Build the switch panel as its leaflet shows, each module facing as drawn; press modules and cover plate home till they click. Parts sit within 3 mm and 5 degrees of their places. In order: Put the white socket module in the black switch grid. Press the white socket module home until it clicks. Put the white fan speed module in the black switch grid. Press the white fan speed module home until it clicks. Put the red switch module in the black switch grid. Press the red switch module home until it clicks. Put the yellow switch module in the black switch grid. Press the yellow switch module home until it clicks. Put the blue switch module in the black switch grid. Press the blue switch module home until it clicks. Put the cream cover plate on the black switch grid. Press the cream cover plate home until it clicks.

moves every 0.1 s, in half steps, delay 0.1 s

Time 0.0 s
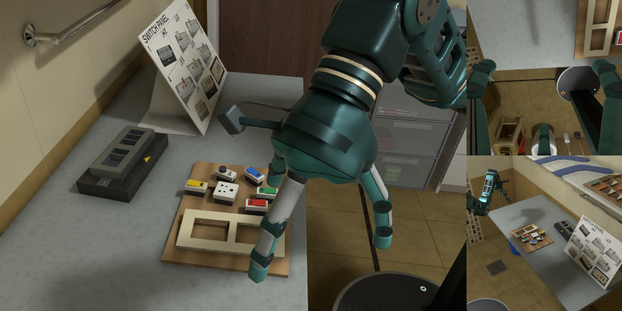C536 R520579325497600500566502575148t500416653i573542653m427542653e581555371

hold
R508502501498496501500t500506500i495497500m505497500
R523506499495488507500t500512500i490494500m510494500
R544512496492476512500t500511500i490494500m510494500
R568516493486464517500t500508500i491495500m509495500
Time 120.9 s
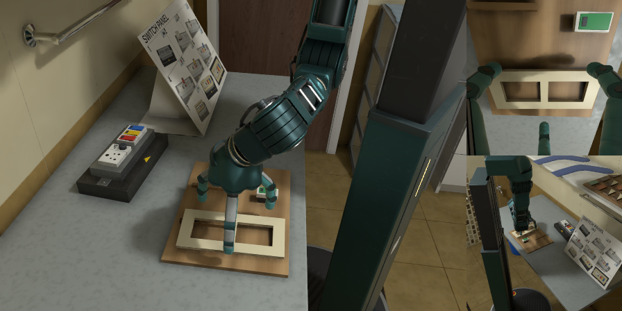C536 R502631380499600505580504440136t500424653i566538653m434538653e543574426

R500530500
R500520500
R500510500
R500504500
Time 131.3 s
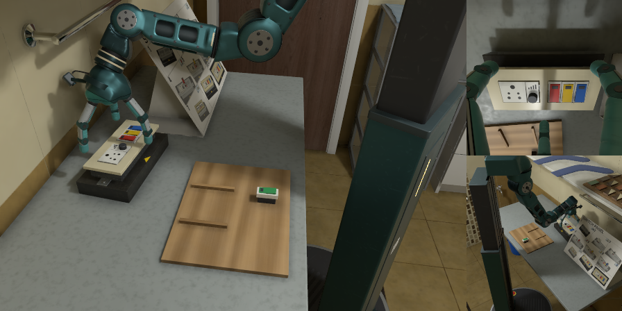C536 R436619433500600500570500572140t500420652i569540653m434538653e514567447

hold
hold
hold
R500502500t500506500i495497500m505497500
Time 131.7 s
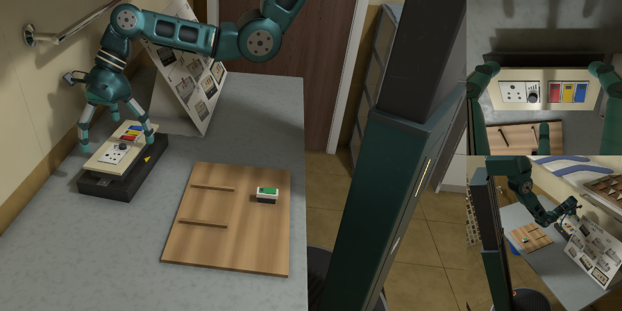C536 R436620433501600500570500572140t500422653i568539652m432539652e513567447

R500504500t500511500i490494500m510494500
R500504500t500511500i490494500m510494500
R500504500t500507500i490494500m510494500
R500504500t500505500i490494500m510494500
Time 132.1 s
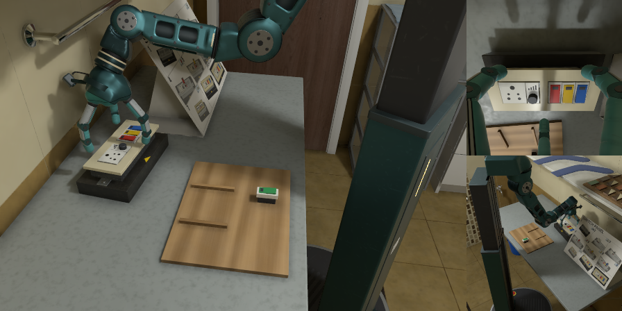C536 R436620433501600500570500572117t500433653i558533653m443533653e513567447

R500504500t500504500i490494500m510494500
R500504500t500506500i490494500m510494500
R500504500t500508500i490494500m509495500
R500506500t500509500i496498500m504498500
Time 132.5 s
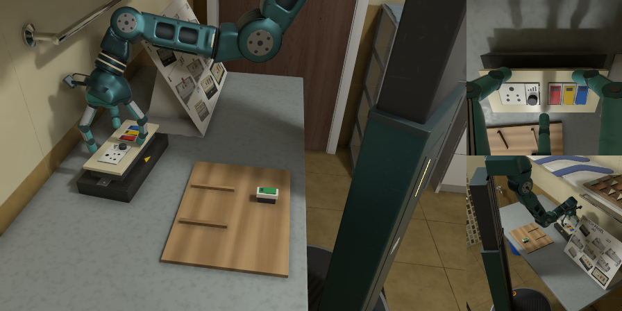C536 R436621433501600500570500572093t500440653i545526653m455526653e513567447

R500510500t500509500i496498500m504498500
R500516500t500508500
R501520502t500502499i493496499m506496499
R503528500t500514497i478487494m523487494
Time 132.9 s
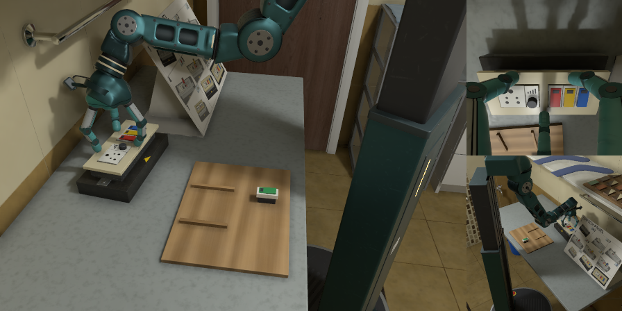C536 R435623433500600500570500572081t500451653i542524652m458524652e513567447

R503536500t500526494i464479487m536479487
R500536500t500528492i467481486m536479486
Rt500498502i516509505m484509505
R514528507503500495500t500486505i529517509m471517510
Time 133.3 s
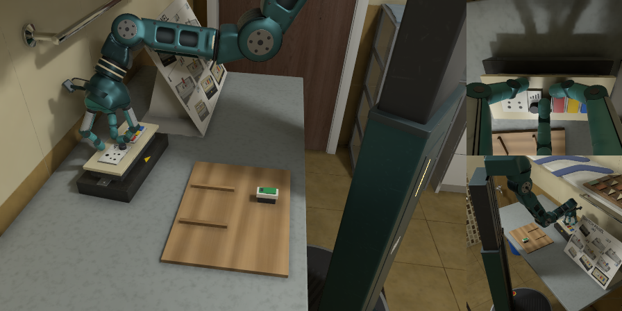C536 R434624432498600498569503572019t500470647i511506642m491505641e513567447

Rt500478507i528516509m471517509
R497504500499500498500t500479505i521512505m476514506
Rt500481503i519511504m479512504
R492510497t500493500i517510502m482510502
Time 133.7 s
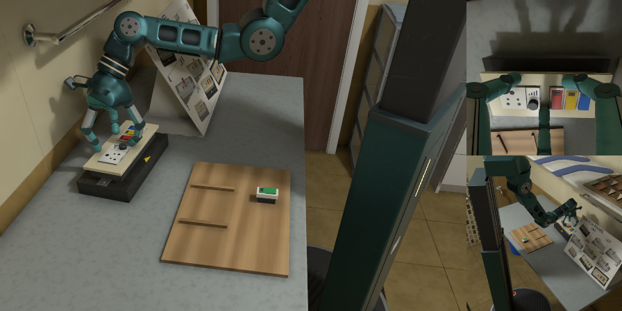C536 R434623432497600498569504572073t500449654i536521652m464521651e513567447

Rt500505499i512507501m487508502
Rt500508499
Rt500506499i502501500
R506512498500500500500i493496500
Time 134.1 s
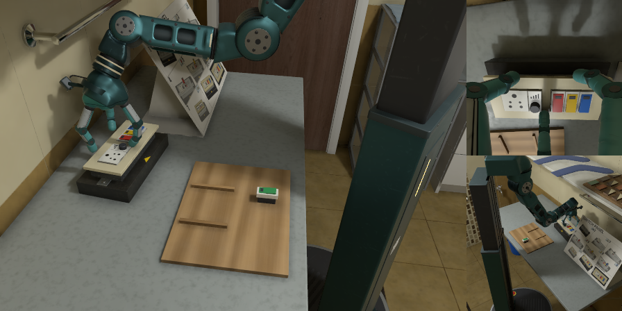C536 R433623432498600498569503572084t500452653i549528653m460523652e512567447

Ri492495500
Rt500503500i499499499m495503501
R507506499i497498500m499501501
R509502498t500501500i497498500m502499501
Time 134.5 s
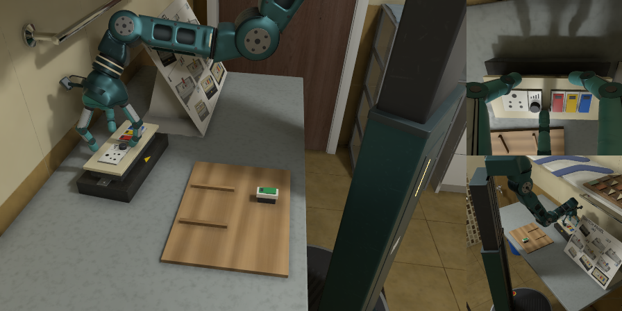C536 R433623432498600498569503572077t500455652i543525653m460523652e512567447

R514498498502502499500t500505499i490494499m508496499
R520498499t500506499i489494498m509495499
R527498498502502496500t500506499i487493497m509495498
R529500496502502496500t500497501i494497499m498501501
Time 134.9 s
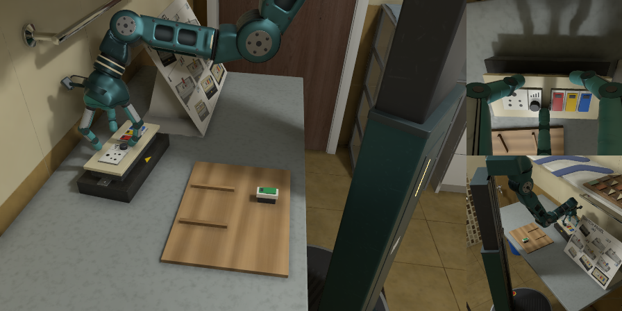C536 R434623432498600499569502573069t500460652i543525653m466519651e514567447

Ri494497499
R510502496502502499500i493496499
R504504499i496498500
hold
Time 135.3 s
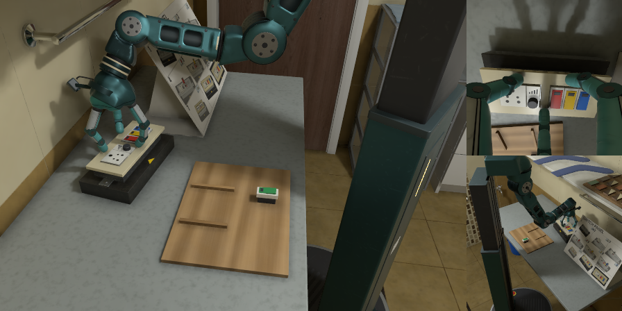C536 R438623432500600500569500572069t500456653i537521652m463521653e516568446

Ri501501501
R500504500i501501500m498501500
R500504500
Ri502501500m498501500
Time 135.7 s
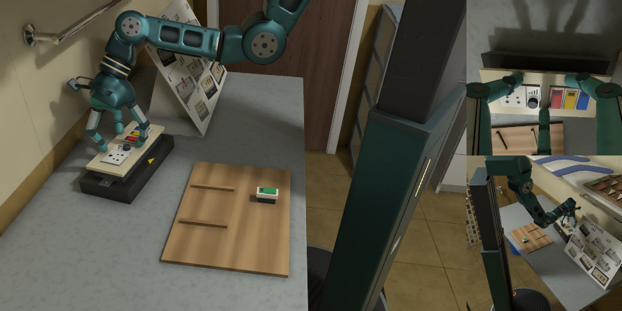C536 R437623432500600500569500572069t500456653i537521652m463521652e516568446

R500502500
R500496500
R501492502i502501501
R501490502500502500500
